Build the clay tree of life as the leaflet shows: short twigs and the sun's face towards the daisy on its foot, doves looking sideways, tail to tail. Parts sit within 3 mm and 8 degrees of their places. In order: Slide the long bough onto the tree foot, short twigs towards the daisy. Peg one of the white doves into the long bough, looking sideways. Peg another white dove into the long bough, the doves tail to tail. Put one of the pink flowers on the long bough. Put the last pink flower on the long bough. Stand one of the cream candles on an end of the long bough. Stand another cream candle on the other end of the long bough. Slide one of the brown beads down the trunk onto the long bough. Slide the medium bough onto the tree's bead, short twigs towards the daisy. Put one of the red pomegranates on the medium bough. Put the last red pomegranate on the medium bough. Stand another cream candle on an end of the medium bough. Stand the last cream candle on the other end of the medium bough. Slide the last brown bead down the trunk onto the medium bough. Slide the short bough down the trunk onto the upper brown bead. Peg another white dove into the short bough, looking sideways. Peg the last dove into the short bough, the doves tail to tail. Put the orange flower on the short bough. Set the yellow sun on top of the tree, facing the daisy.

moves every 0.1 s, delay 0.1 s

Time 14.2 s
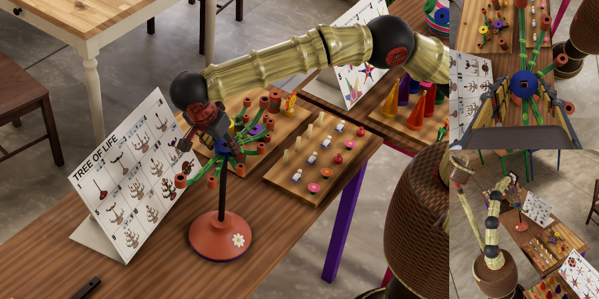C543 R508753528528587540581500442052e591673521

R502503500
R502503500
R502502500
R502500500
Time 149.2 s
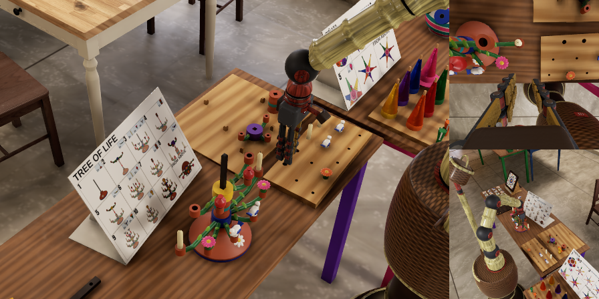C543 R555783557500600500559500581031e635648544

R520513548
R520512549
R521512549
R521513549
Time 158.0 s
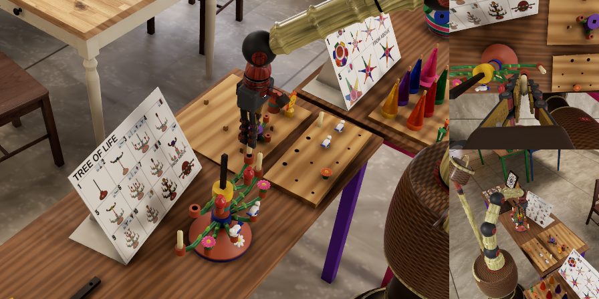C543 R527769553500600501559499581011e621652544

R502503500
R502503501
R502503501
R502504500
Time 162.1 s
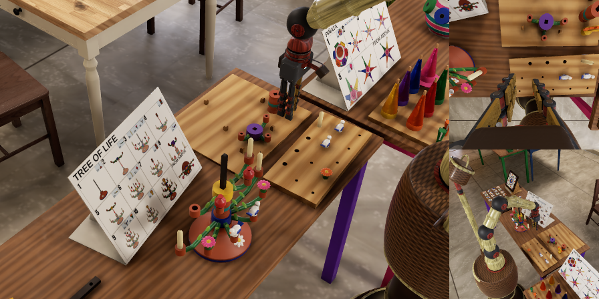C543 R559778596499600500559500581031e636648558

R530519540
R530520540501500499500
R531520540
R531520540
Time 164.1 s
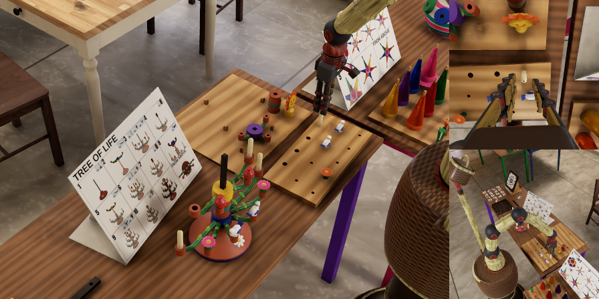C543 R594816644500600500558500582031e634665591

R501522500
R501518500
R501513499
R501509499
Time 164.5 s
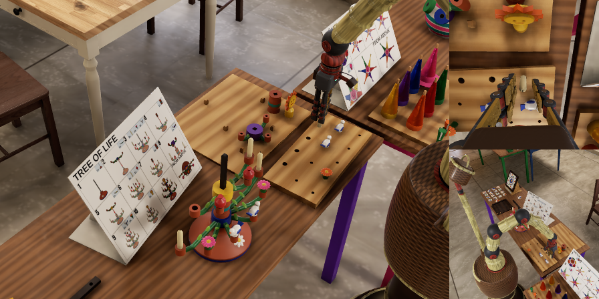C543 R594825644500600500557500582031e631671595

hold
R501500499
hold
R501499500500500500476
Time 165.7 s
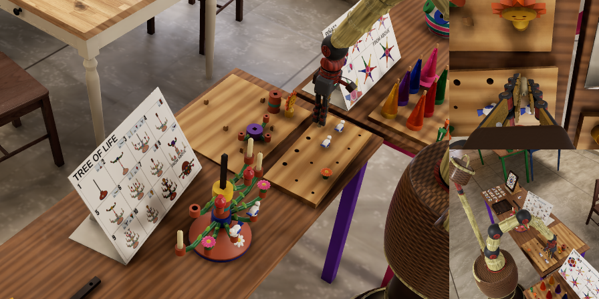C543 R594828644500600500557500582012e630673596

hold
hold
hold
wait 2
R501492500
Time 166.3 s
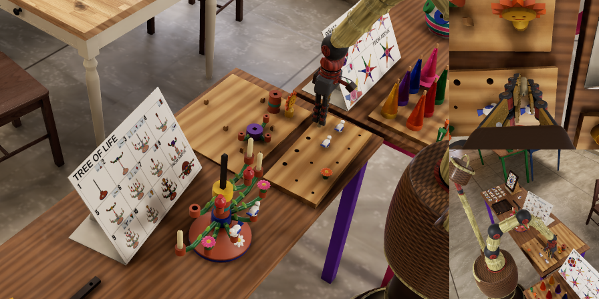C543 R594828644500600500557500582011e630673596

R501484500
R501473499
R500467498
R493466493
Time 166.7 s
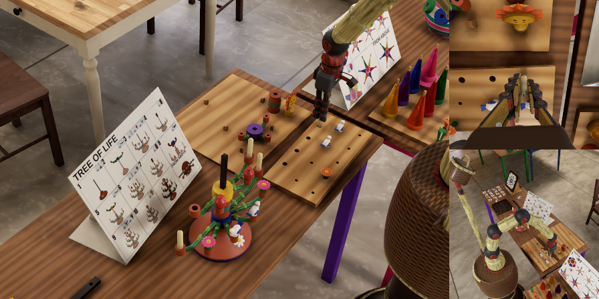C543 R594822644500600500557500582011e633669593

R483468486
R471474477
R462481469
R458483467
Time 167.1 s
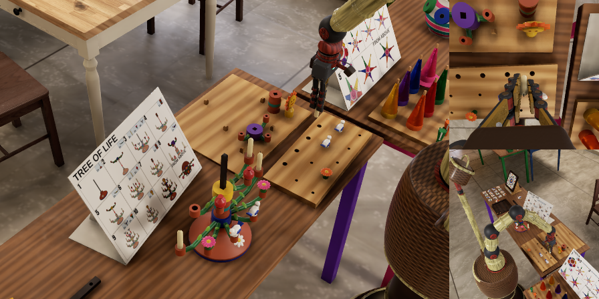C543 R587809638500600501557499582011e633662585

R459483466499500501500
R460483466
R460483467
R460483467
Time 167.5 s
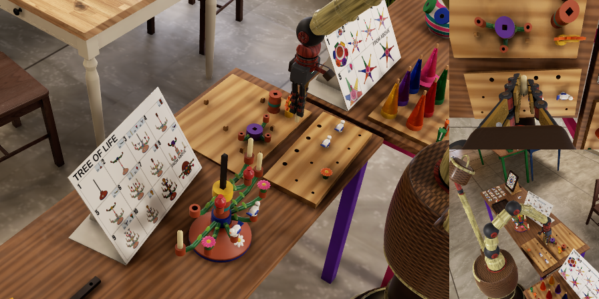C543 R568802623501600501558499582011e627660576

R459483467
R459483467
R459482467
R460483467
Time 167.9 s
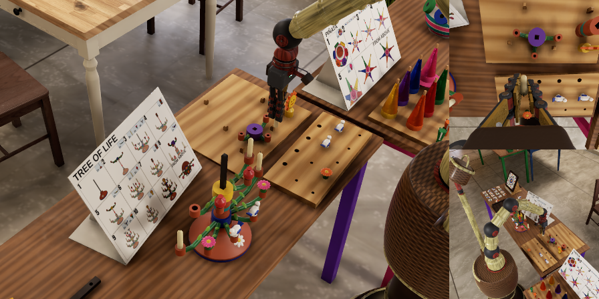C543 R550795609501600501558499582011e621659569

R460483468499501501500
R460483468
R460483467
R460483467
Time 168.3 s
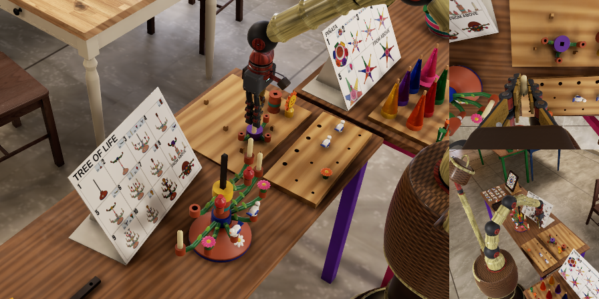C543 R532788594500600501558499581011e613661562

R461482466
R463482465
R465482463
R469482459
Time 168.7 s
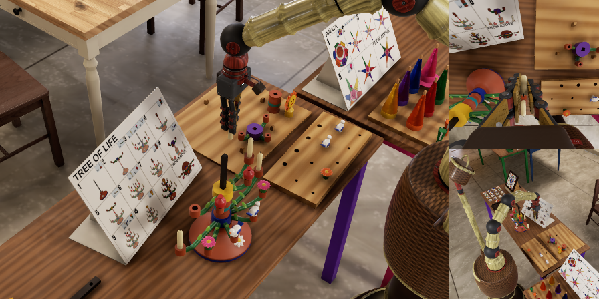C543 R514781579500600501558499581011e605664556

R472482456
R476482454
R481483453
R485483451
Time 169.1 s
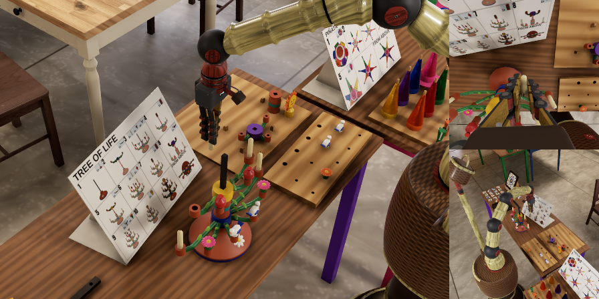C543 R501774560500600501559499581011e599667548

R489483449
R493483448500501500500
R496484447
R497484447
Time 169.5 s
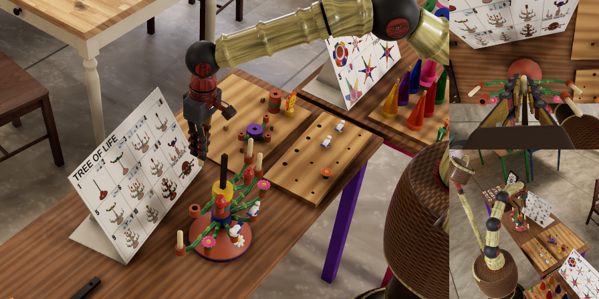C543 R495768538500600501559499581011e597667538

R498484448
R499486451
R499490456
R499502470
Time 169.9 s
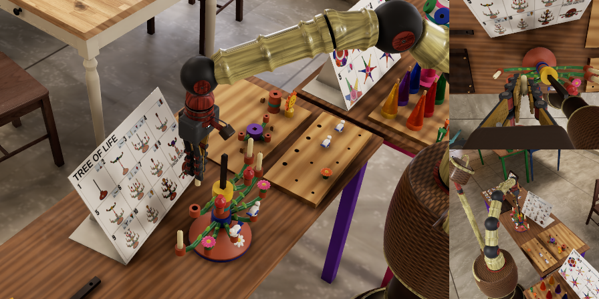C543 R494762515500600502559499580011e596668528

R501515484
R502520494
R501516499
R502508500
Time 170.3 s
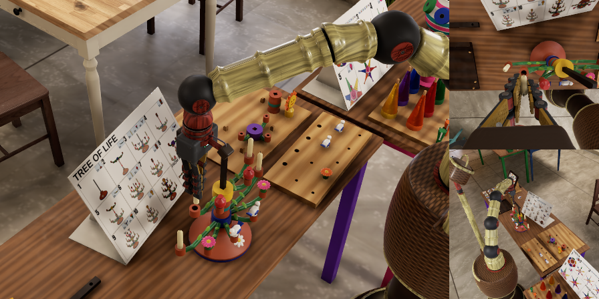C543 R493767506500600501559499580011e594671524

hold
hold
hold
hold
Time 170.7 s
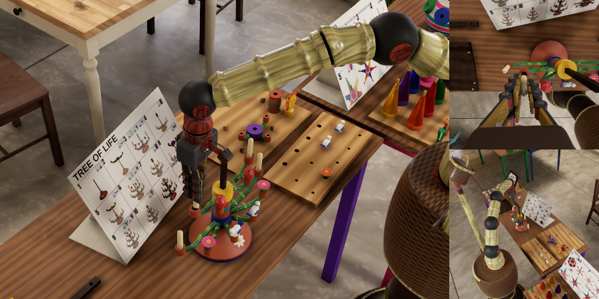C543 R493769506500600501559499580011e594672523

hold
R502498501
hold
hold
hold
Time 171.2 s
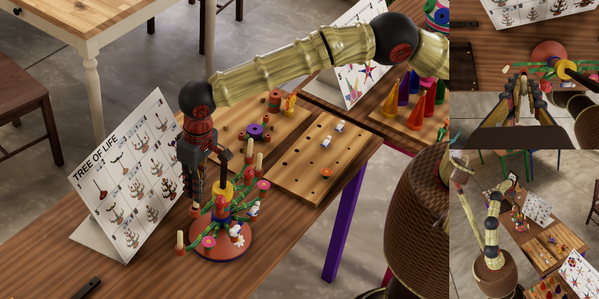C543 R493769506500600501559499580011e594672524

hold
R501499501
R500501502
R500502502
R500503501
R501503501501500501500
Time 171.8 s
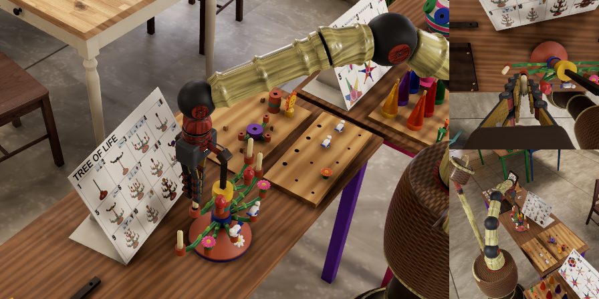C543 R492770507500600501559499580011e593672524

R502503500
R503503500
R502503500
R501503500
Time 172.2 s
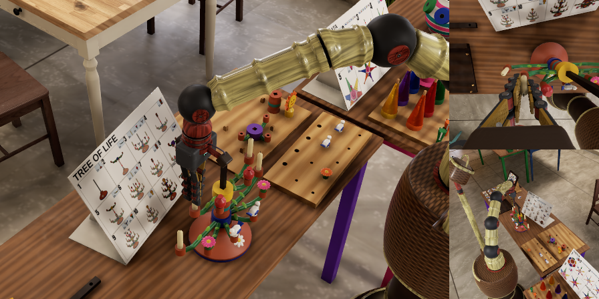C543 R492772507499600502559499580011e593673523

R501503500
R502503501
R502502501
R502502500
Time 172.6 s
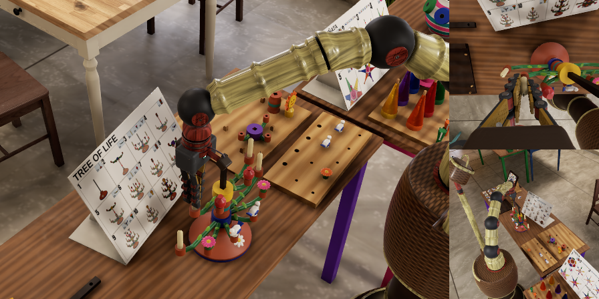C543 R492775507499600502559499581011e592674523

hold
R502499500
hold
hold
R502498500500501500514
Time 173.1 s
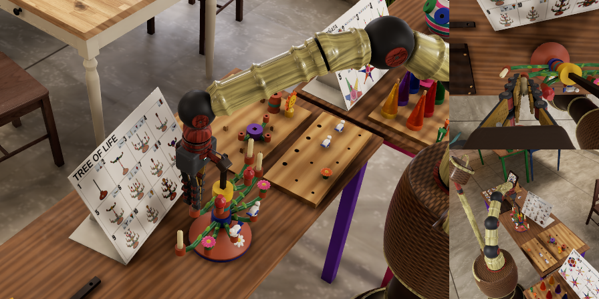C543 R492776507499600502559499581011e592674523

hold
R502498500500500500500
hold
hold
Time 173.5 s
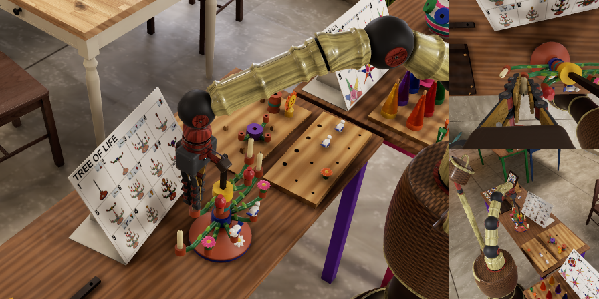C543 R492776507499600502560499580014e592674523

hold
hold
hold
R502494500
R502487500
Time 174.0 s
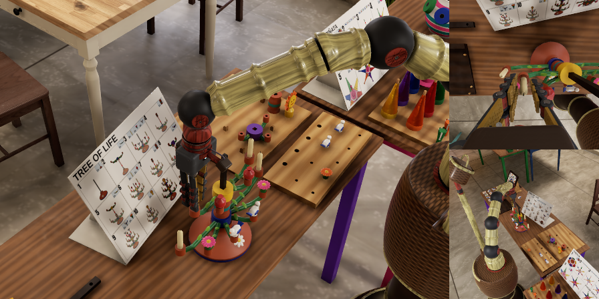C543 R492776507499600502560499580025e592674523

R502475500
R502461499
R502458502
R503465508
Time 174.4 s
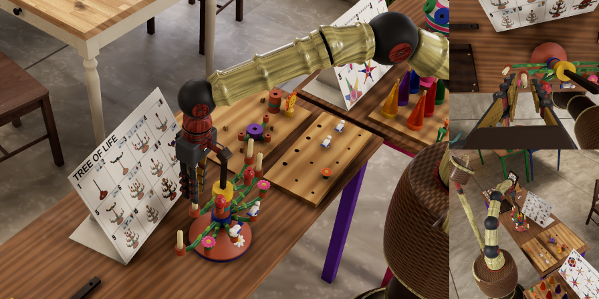C543 R492766507499600502560499580025e594671524

R504480520500500499531
R505496534
R506508545
R507511550
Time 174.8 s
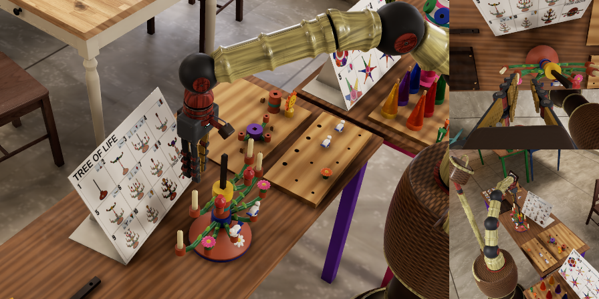C543 R493757515500600502560499580025e596667528

R508511551
R509511551500501501500
R510511551
R511511551
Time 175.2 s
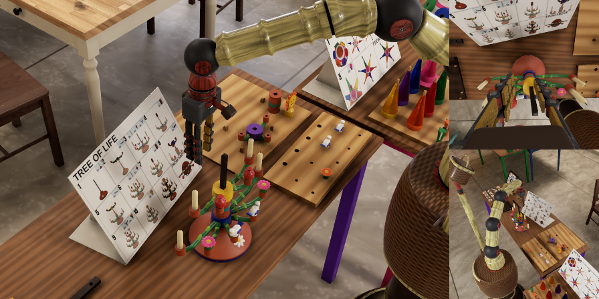C543 R495763537500600501560500580043e598666538

R513512550
R516512550
R518512550501501500500
R520512549
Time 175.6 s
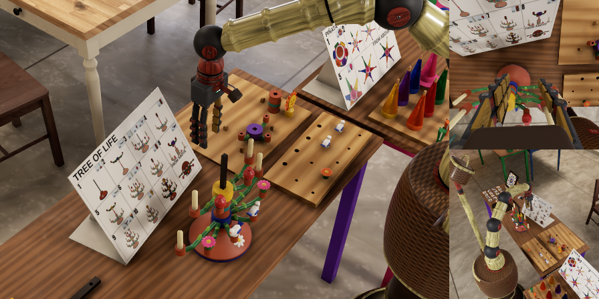C543 R500769560500600501560500580056e600665547

R522512547
R524512546
R525511546
R527512546
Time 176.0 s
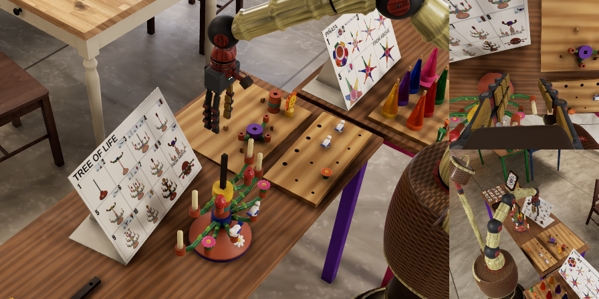C543 R509776581500600501561500579056e603664557

R527512545501501499500
R527512545
R527512545
R527512545
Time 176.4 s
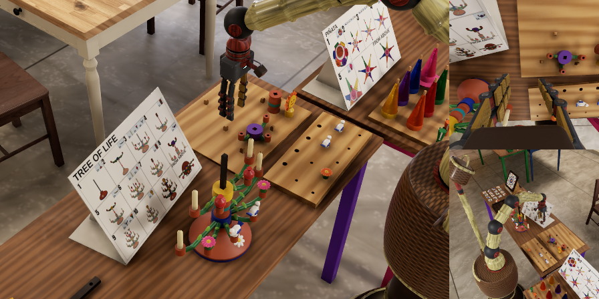C543 R520782601500600501562499579056e607664566

R527512545
R527512545
R527512545501501500500
R527512546
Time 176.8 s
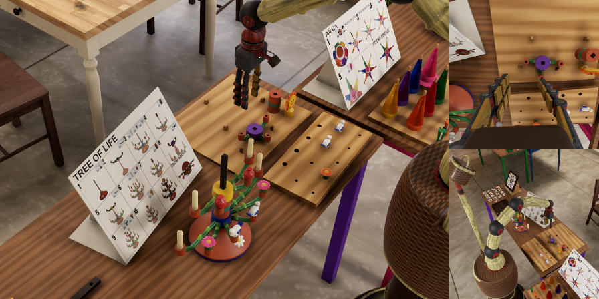C543 R531788621501600501562499579056e610666575

R527512546
R526512545
R526512545
R527512545
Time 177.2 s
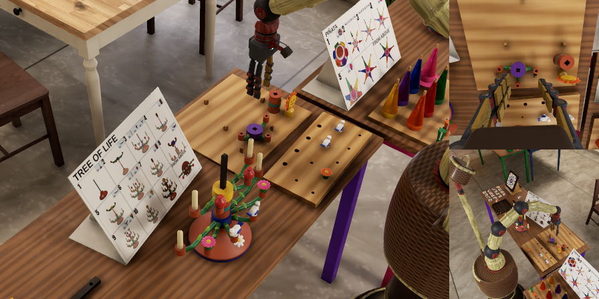C543 R542794642501600501562499578056e613670586

R527512544501501500500
R526512544
R522516537
R515522524
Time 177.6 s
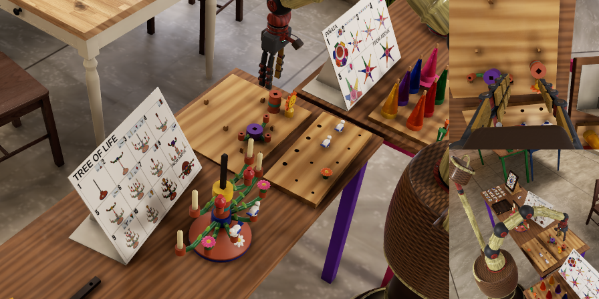C543 R553800661501600501563499578056e616675597

R508523512
R504519504
R502512499
R501505498
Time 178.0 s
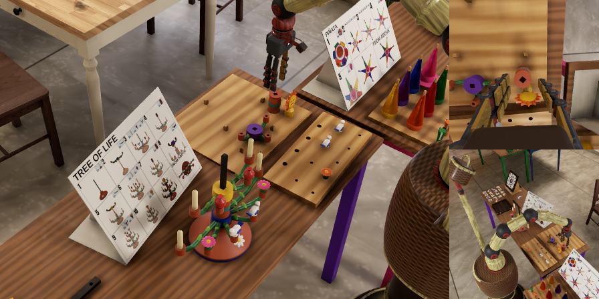C543 R557810669501600501563499578056e616682603

hold
hold
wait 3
R501498499
hold
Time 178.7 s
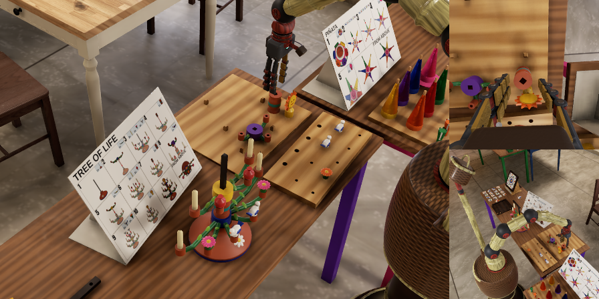C543 R557812669501600501563499578056e615683603

hold
hold
R503504499499498500500
R504510498499497500500
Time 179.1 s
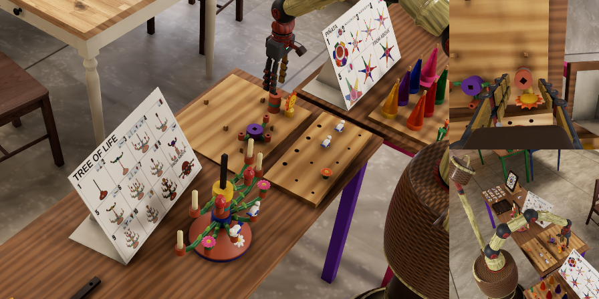C543 R557812668501600501563499578056e615682603

R504518497499497501500
R503523498499497501500
R502524498
R501519499
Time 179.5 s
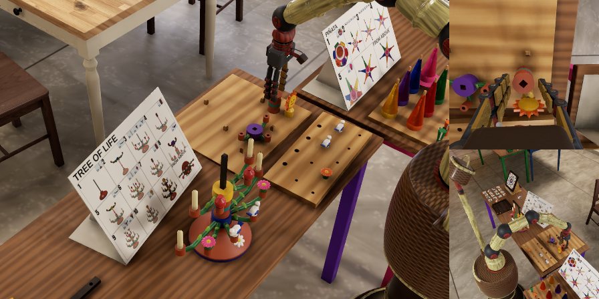C543 R558821667500600499559500581056e614687605

R501514499
R502509500
R502504500
Re499509500
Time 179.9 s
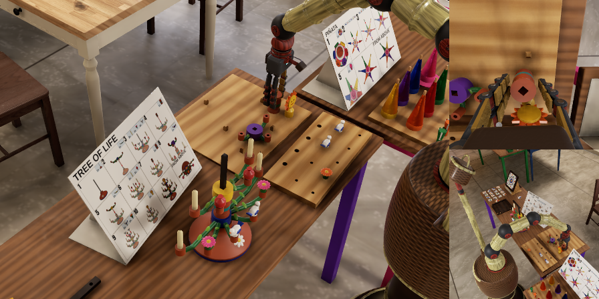C543 R558827668500600499559500581056e613691607

hold
R501497499500500500478
hold
R501498500
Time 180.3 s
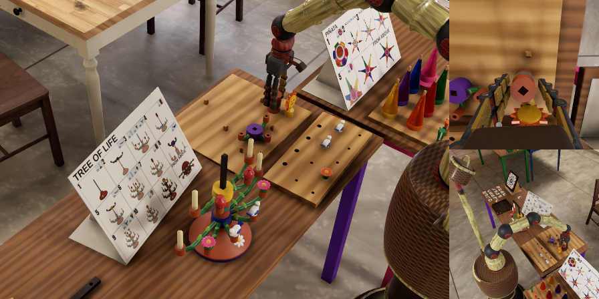C543 R558827667500600499559500581056e613691607

hold
hold
hold
hold
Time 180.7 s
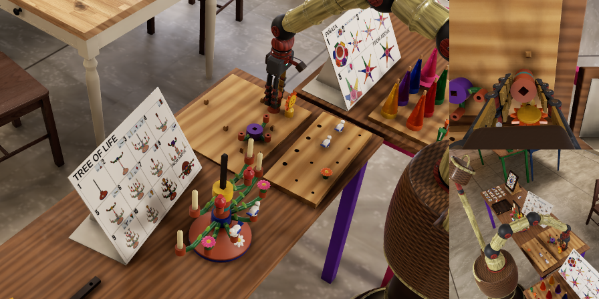C543 R558827667500600499559500581043e613691607

hold
hold
hold
R501498500500500500490
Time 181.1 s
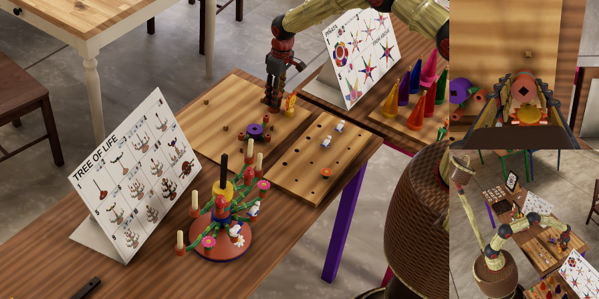C543 R558827667500600499559500581042e613691607

hold
hold
hold
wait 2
R501492499
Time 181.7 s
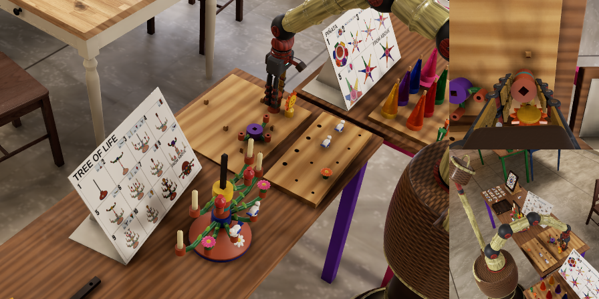C543 R558827667500600499559500581042e613692607

R501483499
R501472500
R501466498
R498462489500502500500
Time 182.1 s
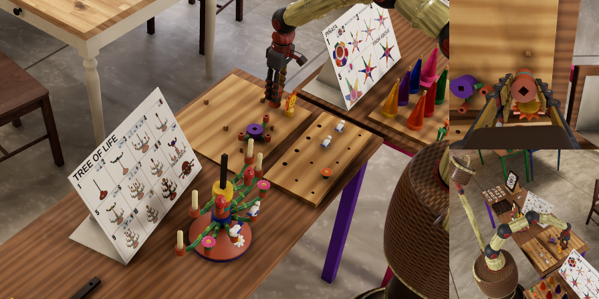C543 R558819667500600500559500581042e614688605

R493462479500504500500
R488466466500505500500
R485471457499507500500
R484473453499508500500
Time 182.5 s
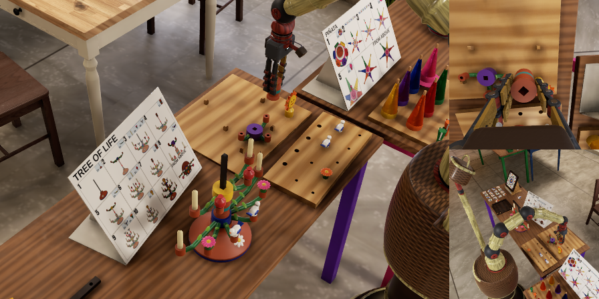C543 R554805656500600500564500577042e616677597

R484473454499508500500
R485473454499507500500
R485473454499507500500
R485472454499508500500
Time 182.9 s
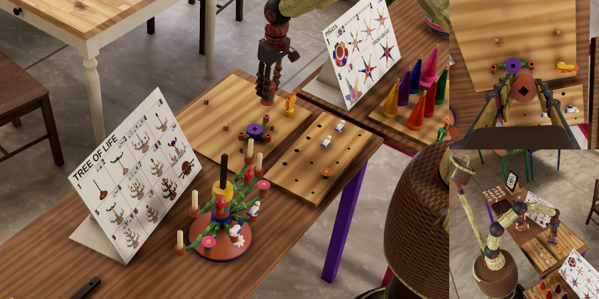C543 R547794636500600501572500569042e617667584

R485472453499508500500
R485473453499508500500
R484473454499508500500
R484472454499508500500
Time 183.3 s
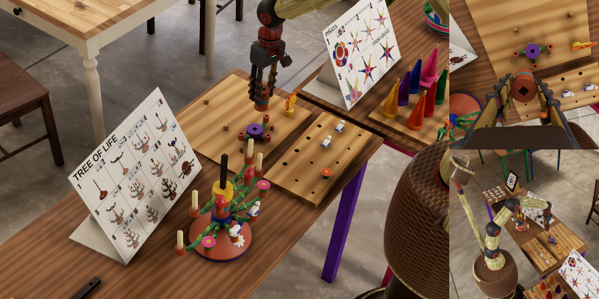C543 R540782615500600501580499560042e619660572

R484472454499508500500
R485473454499508500500
R485473454499508501500
R484472454499507501500
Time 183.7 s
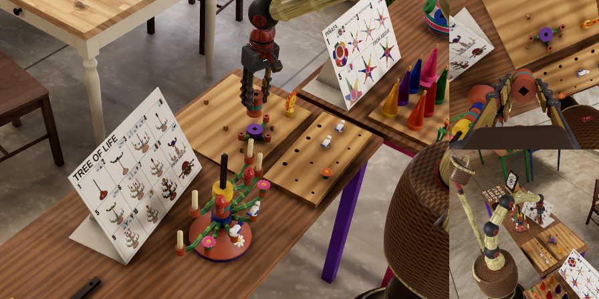C543 R533771595500600501587499549042e620655561

R484472453499507500500
R484473453499508500500
R484473454499508500500
R485473454499508500500
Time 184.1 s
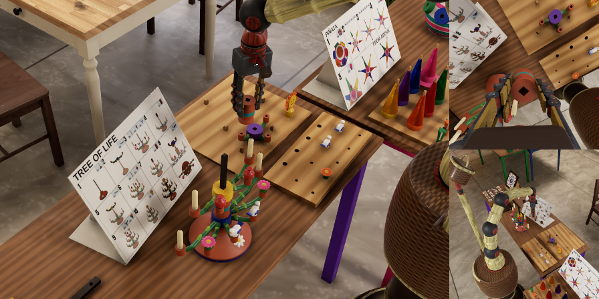C543 R525760575500600501592500539042e621652552

R485473454499508500500
R485472454499508500500
R485473454499507500500
R485473454499507501500
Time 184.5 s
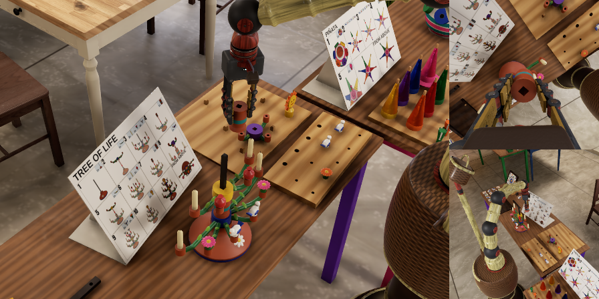C543 R518749554500600501596500528042e619651545

R486473455499508501500
R487475458499507500500
R489481464500506500500
R493497476500504500500
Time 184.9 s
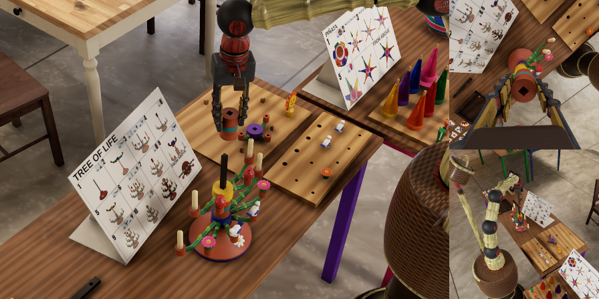C543 R511738535500600501599500517042e616651538

R497512487499502500500
R500518495
R501515500
R502507500500500501500
